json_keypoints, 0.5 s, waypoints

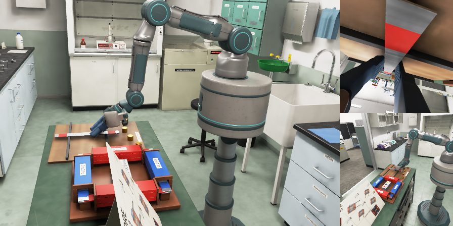R 629 282 909, 68 29 -67, -40 92 0, 29. Base. Camera 172 1477 1492, 9 -93 -35, -99 -12 6
{"arm": {"points": [547.9, 247.3, 990.2, 639.1, 259.7, 909.4, 619.7, 304.9, 909.4]}, "base": [0.0, 0.0, 0.000]}

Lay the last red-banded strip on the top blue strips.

{"arm": {"points": [547.9, 247.2, 1028.2, 633.4, 273.0, 947.3, 625.5, 291.3, 947.3]}}
